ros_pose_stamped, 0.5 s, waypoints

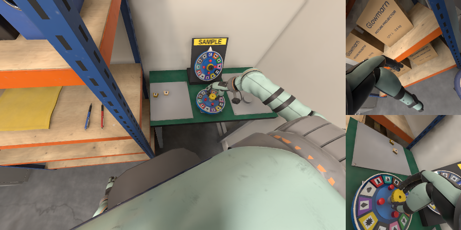R 347 -393 379, 0 0 -100, 90 44 0, 29, tips 13 18 104, 20 58 105, 6 60 105. L 177 243 81, 0 0 -100, -100 0 0, 81, tips 13 10 103, 18 -89 104, 3 -90 105. Base. Camera 100 -30 904, 39 -22 -89, -42 -91 4
right_pose: {position: {x: 0.3471, y: -0.3934, z: 0.3791}, orientation: {x: 0.531, y: 0.847, z: 0.001, w: 0.001}}
right_gripper: {position: 0.0287}
right_thumb: {thumb_x: 0.0127, thumb_y: 0.0180, thumb_z: 0.1043}
right_index: {index_x: 0.0203, index_y: 0.0583, index_z: 0.1049}
right_middle: {middle_x: 0.0056, middle_y: 0.0603, middle_z: 0.1055}
left_pose: {position: {x: 0.1769, y: 0.2432, z: 0.0810}, orientation: {x: 0.707, y: -0.707, z: -0.002, w: 0.001}}
left_gripper: {position: 0.0806}
left_thumb: {thumb_x: 0.0127, thumb_y: 0.0104, thumb_z: 0.1033}
left_index: {index_x: 0.0178, index_y: -0.0890, index_z: 0.1043}
left_middle: {middle_x: 0.0034, middle_y: -0.0895, middle_z: 0.1052}
base: {forward: 0.0000, left: 0.0000, turn_left: 0.000}

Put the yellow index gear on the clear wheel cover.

right_pose: {position: {x: 0.3471, y: -0.3934, z: 0.3651}, orientation: {x: 0.531, y: 0.847, z: 0.001, w: 0.001}}
right_gripper: {position: 0.0142}
right_thumb: {thumb_x: 0.0119, thumb_y: 0.0279, thumb_z: 0.1023}
right_index: {index_x: 0.0198, index_y: 0.0546, index_z: 0.1042}
right_middle: {middle_x: 0.0054, middle_y: 0.0545, middle_z: 0.1040}
left_pose: {position: {x: 0.1770, y: 0.2437, z: 0.0808}, orientation: {x: 0.707, y: -0.707, z: -0.002, w: 0.000}}
left_thumb: {thumb_x: 0.0128, thumb_y: 0.0103, thumb_z: 0.1033}
left_middle: {middle_x: 0.0034, middle_y: -0.0895, middle_z: 0.1053}
base: {forward: 0.0002, left: 0.0009, turn_left: 0.001}
